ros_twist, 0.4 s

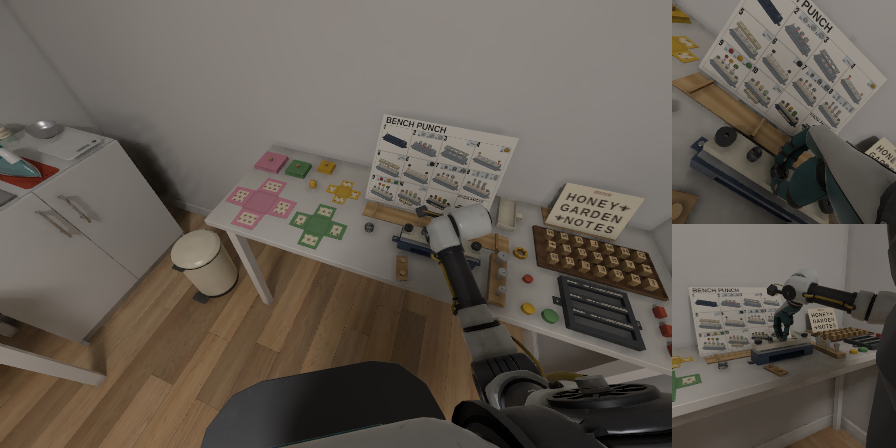R 491 -410 884, 3 -1 -100, 86 -50 4, 18, tips 15 29 124, 24 63 125, 6 62 125, -10 43 56, -22 42 51. Base. Camera 69 -17 1517, 63 -11 -77, -17 -99 0

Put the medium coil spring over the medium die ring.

twist: {linear: {x: 0.001, y: 0.000, z: 0.002}, angular: {x: 0.00, y: 0.00, z: 0.00}}
gripper: {position: 0.033}
thumb: {thumb_x: 0.000, thumb_y: -0.021, thumb_z: 0.002}
index: {index_x: 0.000, index_y: 0.022, index_z: 0.001}
middle: {middle_x: 0.000, middle_y: 0.022, middle_z: 0.001}
ring: {ring_x: 0.001, ring_y: -0.004, ring_z: 0.011}
little: {little_x: -0.001, little_y: -0.003, little_z: 0.011}
cmd_vel: {linear: {x: 0.000, y: 0.000}, angular: {z: 0.000}}
